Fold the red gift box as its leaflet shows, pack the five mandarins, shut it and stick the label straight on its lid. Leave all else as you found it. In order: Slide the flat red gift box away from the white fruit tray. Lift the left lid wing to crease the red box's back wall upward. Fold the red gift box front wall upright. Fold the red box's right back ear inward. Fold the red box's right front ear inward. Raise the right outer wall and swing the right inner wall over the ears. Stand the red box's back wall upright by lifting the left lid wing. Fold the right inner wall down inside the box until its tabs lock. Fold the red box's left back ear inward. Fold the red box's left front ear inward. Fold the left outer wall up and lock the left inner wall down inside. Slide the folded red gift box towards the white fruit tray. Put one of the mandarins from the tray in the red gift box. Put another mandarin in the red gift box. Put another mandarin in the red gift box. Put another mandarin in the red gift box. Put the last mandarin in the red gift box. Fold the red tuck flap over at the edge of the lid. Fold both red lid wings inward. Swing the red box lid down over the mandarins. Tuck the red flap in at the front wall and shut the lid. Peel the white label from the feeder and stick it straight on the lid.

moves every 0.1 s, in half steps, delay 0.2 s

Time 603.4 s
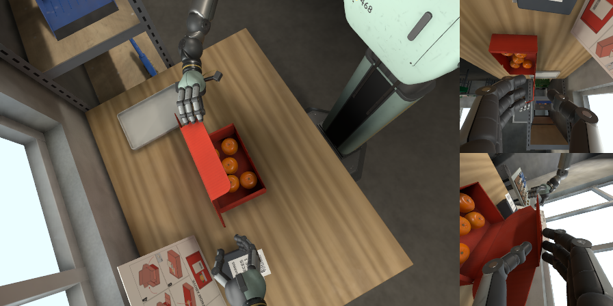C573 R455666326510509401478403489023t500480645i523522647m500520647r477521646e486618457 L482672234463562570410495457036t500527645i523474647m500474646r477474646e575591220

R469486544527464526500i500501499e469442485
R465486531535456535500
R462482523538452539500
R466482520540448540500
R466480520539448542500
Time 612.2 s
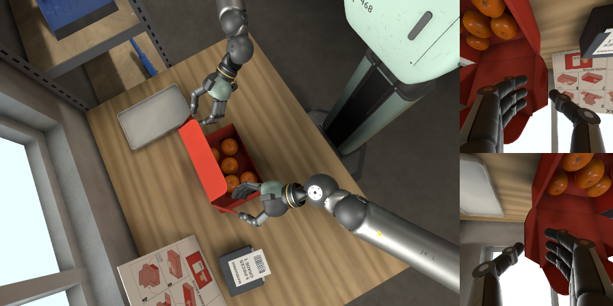C573 R457679335444559442573501432042t500467644i523526646m500527646r477526647e479606453 L492679262419559494506499400043t500534644i523473647m500473647r477473647e609611217

R500484546529466489500 L535484469490534472500r500499500
R486492538535462487500 L518492467488538464500
R475496532542458486500e477454480 L509494464485542457500
R468496533551450482500 L504494456480552450500e414458491
R462494532558442482500 L500492454478560445500
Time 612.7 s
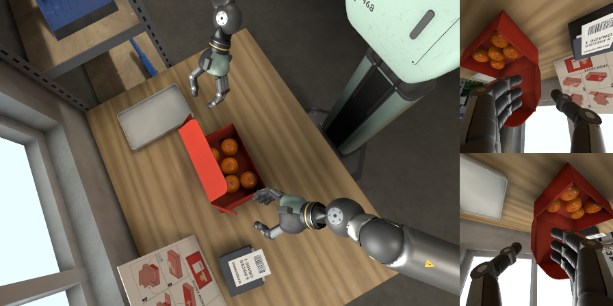C573 R459675347468576444591508459048t500466645i523532646m500532647r477532647e482593460 L502675256436576511474492404048t500534645i523468646m500468647r477468647e611599215

R461492524556436485500 L494490458476564448500
R465496510548430492500 L486496467477568460500
R466502495535424503500 L476502478475576475500
R467504482524420511500e464472400 L467506486475582486500e395456533
R469506474517416514500e473472405 L459506491478584495500e405458536
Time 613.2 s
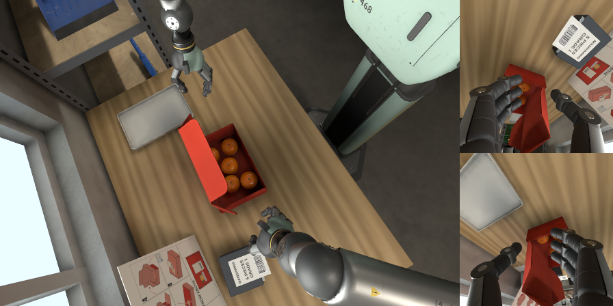C573 R450675354501597476598504520048t500466645i523532646m500532647r477532647e469583437 L501675245482597516422496437047t500533645i523468646m500468647r477468647e581590217

R468508471513416514500 L456504492481584501500e421472536
R466510467511416513500 L455510495481584501500e427486537
R467508461509424512500 L449510497483576502500e430492539
R468508450508438511500 L442510507488560500500e427496546
R469506440504454509500 L435506514492546502500
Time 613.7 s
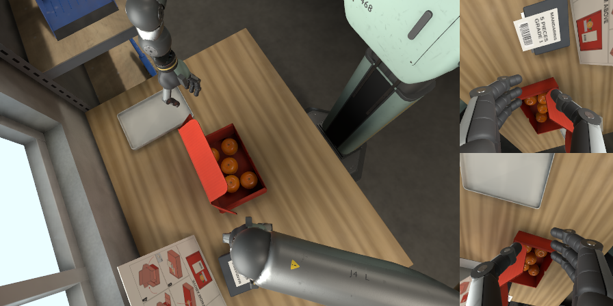C573 R440678346501600492554506584048t500466645i523532646m500532647r477532647e464578415 L490678242494600505401494512047t500533645i523468646m500468647r477468647e561583227

R474508435502472505500 L431506521495530502500
R477506437499484502500 L437504523497516501500
R483502452500490500500 L453502520499510502500
R490500472500494500500 L474502511500506500500
R500498488 L490500506
